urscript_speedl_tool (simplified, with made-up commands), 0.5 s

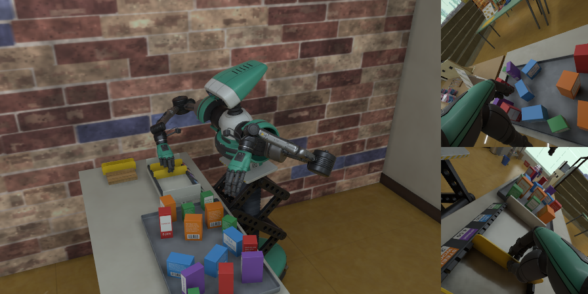R -263 1021 1809, 3 100 -6, 41 -7 -91, 0, tips 15 38 123, 23 52 125, 6 52 125, -10 43 56, -22 42 51. L 53 828 1346, 1 100 -1, 51 0 86, 96, tips 15 12 123, 21 -106 124, 4 -106 125, -13 -107 122, -28 -104 102. Base. Camera 1914, 0 44 90, 100 0 0

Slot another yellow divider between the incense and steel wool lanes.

right: speedl(in_tool([0.000, 0.001, -0.017, 0.00, 0.00, 0.00]), a=5)
right: rq_move(239)
right: set_thumb([-0.001, -0.018, 0.003])
right: set_index([0.001, 0.014, 0.003])
right: set_middle([0.000, 0.012, 0.002])
right: set_ring([0.000, 0.000, 0.000])
right: set_little([0.000, 0.000, 0.000])
left: speedl(in_tool([0.000, 0.000, 0.000, 0.00, 0.00, 0.00]), a=5)
left: rq_move(0)
left: set_thumb([0.000, 0.000, 0.000])
left: set_index([0.000, 0.000, 0.000])
left: set_middle([0.000, 0.000, 0.000])
left: set_ring([0.000, 0.000, 0.000])
left: set_little([0.000, 0.000, 0.000])
set_base([0.000, 0.000, 0.000])
